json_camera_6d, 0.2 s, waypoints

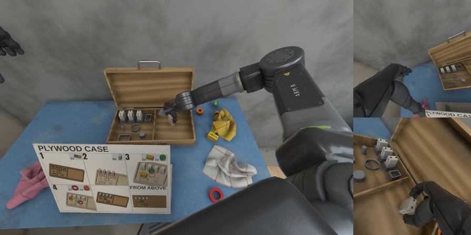R -29 -3 747, 0 63 78, -52 -66 54, 52, tips 15 13 124, 24 80 125, 7 80 125, -10 40 66, -21 39 60. L -353 -116 291, 0 63 77, 37 72 -59, 96, tips 15 12 123, 21 -106 124, 4 -106 125, -13 -107 122, -28 -104 102. Base. Head -22 50. Camera 649, 1 -63 -77
{"right": {"position": [-0.029, -0.003, 0.747], "rotation": [-0.853, 0.404, -0.330, -0.521, -0.663, 0.538], "gripper": 0.052, "thumb": [0.015, 0.013, 0.124], "index": [0.024, 0.080, 0.125], "middle": [0.007, 0.080, 0.125], "ring": [-0.010, 0.040, 0.066], "little": [-0.021, 0.039, 0.060]}, "left": {"position": [-0.353, -0.116, 0.291], "rotation": [0.927, -0.289, 0.239, 0.375, 0.716, -0.588], "gripper": 0.096, "thumb": [0.015, 0.012, 0.123], "index": [0.021, -0.106, 0.124], "middle": [0.004, -0.106, 0.125], "ring": [-0.013, -0.107, 0.122], "little": [-0.028, -0.104, 0.102]}, "base": [0.000, 0.000, 0.000], "head": [-0.384, 0.872]}

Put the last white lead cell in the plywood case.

{"right": {"position": [-0.029, -0.003, 0.747], "rotation": [-0.854, 0.403, -0.329, -0.520, -0.663, 0.538], "gripper": 0.049, "thumb": [0.015, 0.016, 0.124], "index": [0.024, 0.078, 0.125], "middle": [0.007, 0.078, 0.125], "ring": [-0.010, 0.040, 0.066], "little": [-0.021, 0.039, 0.060]}, "left": {"position": [-0.353, -0.116, 0.291], "rotation": [0.927, -0.289, 0.239, 0.375, 0.716, -0.589], "gripper": 0.096, "thumb": [0.015, 0.012, 0.123], "index": [0.021, -0.106, 0.124], "middle": [0.004, -0.106, 0.125], "ring": [-0.013, -0.107, 0.122], "little": [-0.028, -0.104, 0.102]}, "base": [0.000, 0.000, 0.000], "head": [-0.384, 0.872]}
